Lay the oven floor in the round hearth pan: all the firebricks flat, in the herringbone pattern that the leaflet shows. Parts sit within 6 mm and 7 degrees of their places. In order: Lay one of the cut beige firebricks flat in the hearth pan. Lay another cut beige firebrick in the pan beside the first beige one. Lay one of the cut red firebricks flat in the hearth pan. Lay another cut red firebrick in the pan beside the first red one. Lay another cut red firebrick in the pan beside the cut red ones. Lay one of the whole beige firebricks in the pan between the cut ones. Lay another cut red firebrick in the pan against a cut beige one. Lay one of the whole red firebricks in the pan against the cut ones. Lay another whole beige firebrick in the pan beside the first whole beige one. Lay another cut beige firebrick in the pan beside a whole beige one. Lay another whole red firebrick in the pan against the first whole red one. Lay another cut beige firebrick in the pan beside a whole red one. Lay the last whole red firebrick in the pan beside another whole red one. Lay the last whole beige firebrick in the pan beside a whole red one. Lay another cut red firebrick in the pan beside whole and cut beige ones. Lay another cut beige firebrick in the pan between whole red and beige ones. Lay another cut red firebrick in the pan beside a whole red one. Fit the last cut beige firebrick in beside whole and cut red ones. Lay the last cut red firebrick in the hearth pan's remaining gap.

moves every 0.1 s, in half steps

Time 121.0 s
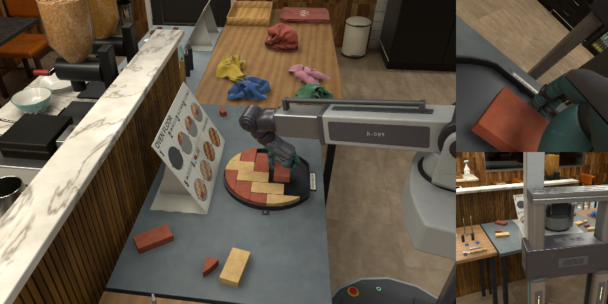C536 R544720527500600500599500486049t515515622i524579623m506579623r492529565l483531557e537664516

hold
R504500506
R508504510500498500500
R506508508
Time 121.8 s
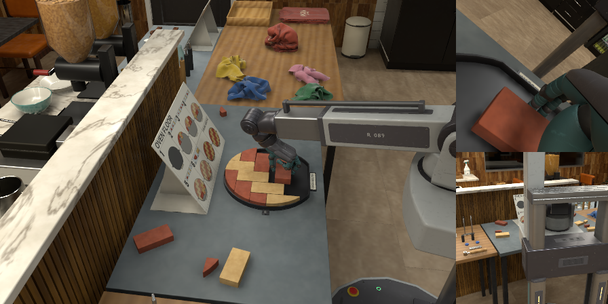C536 R545724529500600500599500487049t515515622i524579623m506579623r492529565l483531557e538667517

R500518500
R500516500
R500514500
R498510500
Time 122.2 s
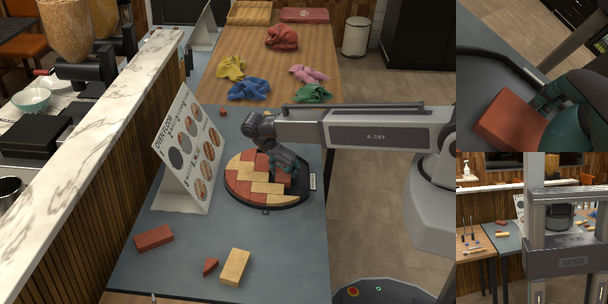C536 R546728529500600500599500487049t515515622i524579623m506579623r492529565l483531557e538671517

R498508498t501518497i500493500m499489498l501500500
Rt500506499i500498500m500496499r500500499l500500501
Rt500499500i500501500m500501500r500500501l500500501
Rr500500501l500500501
Rt500499500i500501500m500501500r500500499
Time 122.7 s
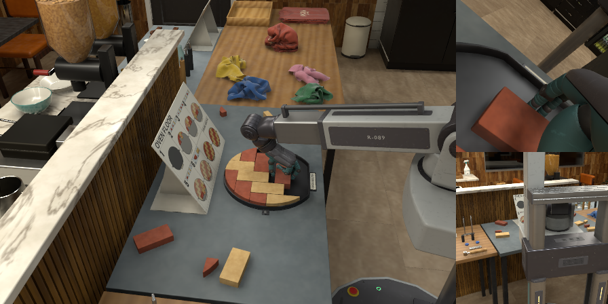C536 R545729528500600500599500487054t516512622i524581623m506581623r492529565l483531557e538672517

Rr500500499
Rt500497500i500503500m500503500
hold
Ri500502500
Rr500501504l500499504
R500500500500500502500t500499500i500502500m500502500r499501506l500500504
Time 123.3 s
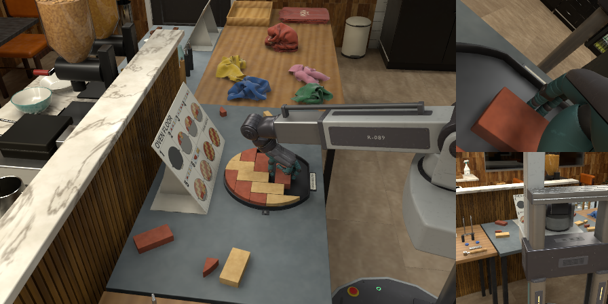C536 R545729528500600500599500487059t515510622i524584623m506584623r492529566l483531558e538672517

R502492500501500516500l500501509
R504484500505500530500l500501505
R504482500506500536500r500501503
R500486502504500534500r500501503l500500505
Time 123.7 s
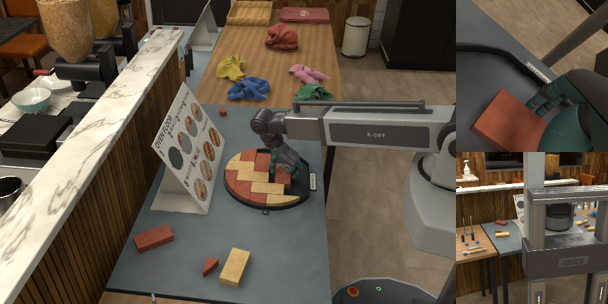C536 R545726528482598503598518487061t515509622i524586623m506585623r491530573l482531564e547666515

R490492504503500522500r500501503
R482498503r500501503
R478500503t500501500r500501502l500501502
R478502505i500499500l500501502
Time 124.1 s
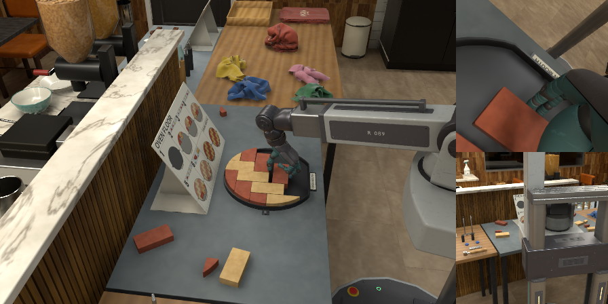C536 R542725529473596504595528488062t515509622i524586623m506586623r491531577l482531568e550663514

R482502505r500500501
R488500503l500501502
R492500502i500498500
hold
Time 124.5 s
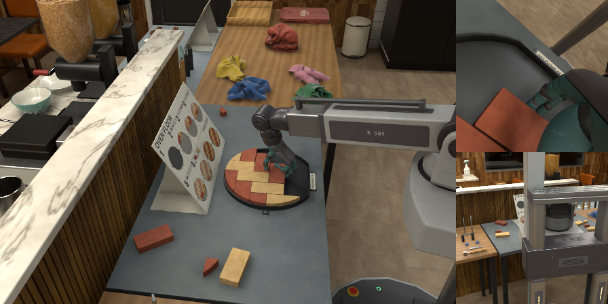C536 R540725529473596504595528488061t515510622i524586623m506586623r491532578l482532570e547663515

Rm500499500
hold
hold
Rm500498499
R500500500
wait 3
R502498500
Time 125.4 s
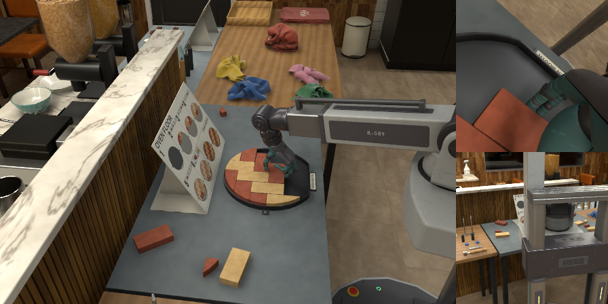C536 R540725529473596504595528488060t515510622i524585623m506585622r491532578l482532570e547663515

R504494500498500498500
R502480500498500490500i499500500m500500501
R500468506497496480500t500501500i500498500m500499501
R505464524497480476500t500504499r500500499l501500500
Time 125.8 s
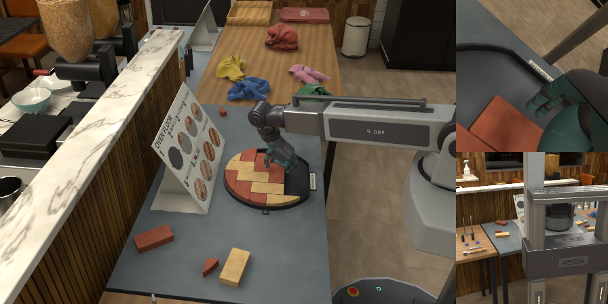C536 R541720530482598502598518490058t515511622i523584623m506584623r491532578l482532570e544661515

R516468547499460474500t500511498i500494500m500495499r500499496l501500498
R527480567503442474500t500501500i500499500m500499500r500500499l501500500
R532494580505430476500i500501500l500500501
R536500584505424486500r500500501
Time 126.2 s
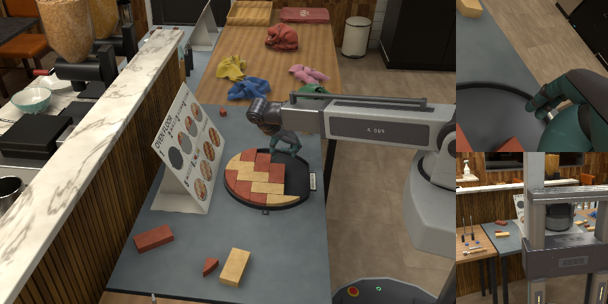C536 R546717542497600499596503527053t515514622i524582623m506582623r491531578l482532570e543661519

R538500584504424494500m500501500
R540500584504422498500
R540500584504422500500
R538500584502424502500
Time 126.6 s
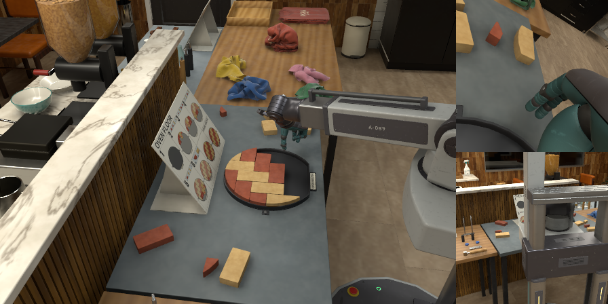C536 R555717562500600499562501579056t515512622i524583623m506583623r491531578l482532570e558661522

R538500586502424502500
R540500586504422500500
R540500584504422500500
R538500584504424502500
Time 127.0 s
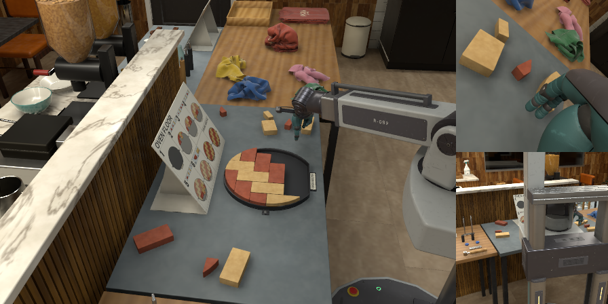C536 R564717580501600498509502600056t515512622i524583623m506583623r491531578l482532570e577660532

R538500584504424502500
R540498584504424502500
R542498586504424502500
R542498588502424502500
